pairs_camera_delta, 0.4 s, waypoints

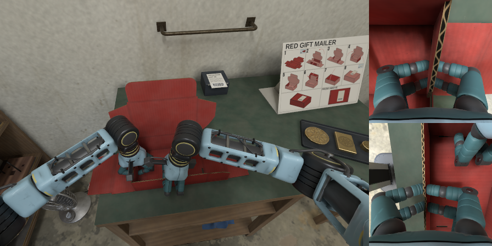R -49 187 581, -26 68 69, -14 -73 67, 0, tips 19 -14 106, 19 0 103, -19 0 102, -19 -13 106. L -163 169 646, 0 67 75, -99 10 -8, 0, tips 19 6 108, 19 -8 107, -19 -5 108, -19 9 108. Base. Camera 593, 0 -67 -74

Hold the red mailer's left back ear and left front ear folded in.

R: position x=+1 y=+6 z=+3 thumb thumb_x=+0 thumb_y=+5 thumb_z=-3 index index_x=+0 index_y=-6 index_z=-3 middle middle_x=+0 middle_y=-5 middle_z=-2 ring ring_x=+0 ring_y=+10 ring_z=-5 | L: position x=+0 y=+11 z=+11 rotation rx=+0.0 ry=-0.1 rz=+0.0 grip=+1 thumb thumb_x=+0 thumb_y=-4 thumb_z=-2 index index_x=+0 index_y=+6 index_z=-3 middle middle_x=+0 middle_y=+5 middle_z=-3 ring ring_x=+0 ring_y=-5 ring_z=-3 | base forward=+0 left=+0 turn_left=+0.0
